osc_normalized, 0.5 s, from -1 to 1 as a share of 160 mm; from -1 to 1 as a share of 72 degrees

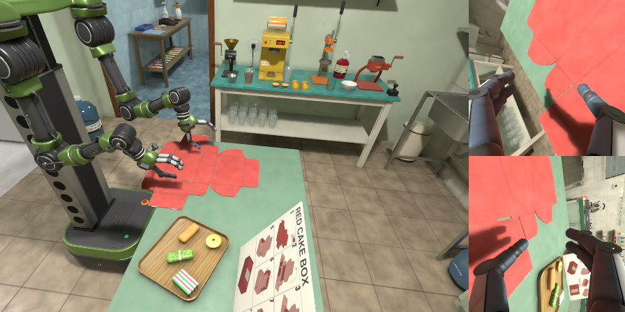R 539 -198 881, 89 9 -44, 45 -11 88, 59, tips 0 -39 146, 12 37 147, -12 37 147. L 600 82 866, 69 12 -71, -57 -52 -64, 99, tips 0 59 145, 12 -57 146, -12 -57 146. Base. Camera 832 -905 1534, -7 79 -61, 99 12 4

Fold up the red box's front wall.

[-0.742, 0.270, -0.084, 0.179, -0.077, 0.038, 0.42, 0.000, 0.022, -0.004, 0.000, -0.010, -0.003, 0.000, -0.010, -0.003, -0.252, -0.551, -0.216, -0.323, 0.279, 0.461, -0.58, 0.000, 0.000, 0.000, 0.000, 0.000, 0.000, 0.000, 0.000, 0.000, 0.000, 0.000, 0.000]
